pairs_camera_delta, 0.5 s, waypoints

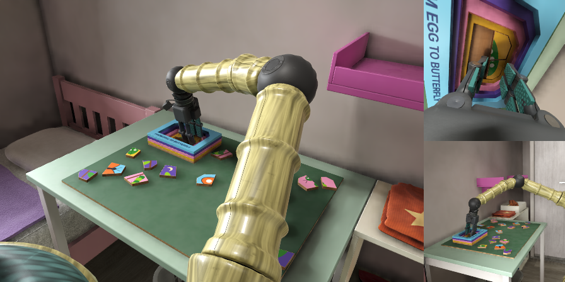R -70 -21 1209, 14 75 65, 56 -60 57, 36. Camera 619, 2 -87 -49

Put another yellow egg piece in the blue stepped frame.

position x=-59 y=-23 z=-42 rotation rx=-1.1 ry=+13.8 rz=+14.4 grip=+6
